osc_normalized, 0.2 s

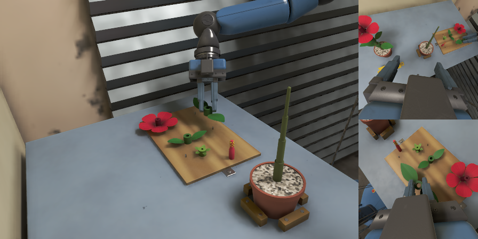R 508 -335 63, 43 44 -79, 71 -70 0, 22. L 537 91 258, 51 -48 -72, -69 -73 0, 94. Base. Camera 958 144 411, -51 -70 -50, -78 63 -7

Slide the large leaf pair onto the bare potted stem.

[0.052, 0.158, 0.220, 0.007, -0.004, -0.091, 0.61, 0.000, 0.000, 0.000, 0.000, 0.000, 0.000, -1.00, 0.000, 0.000, 0.000]
